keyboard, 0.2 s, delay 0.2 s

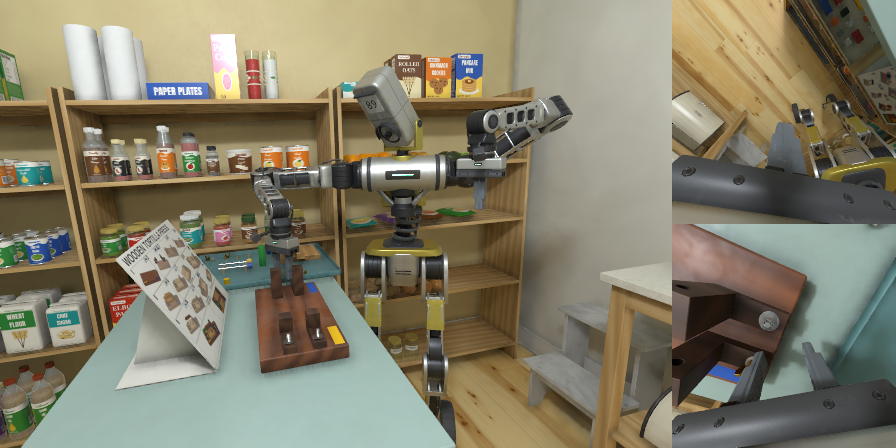R -182 369 1052, 0 100 0, -76 0 65, 46. L 373 151 911, 0 100 0, -77 0 63, 0. Base. Camera 439, -1 20 98, 100 4 0

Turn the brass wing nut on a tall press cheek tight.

R> d15 w4 x1
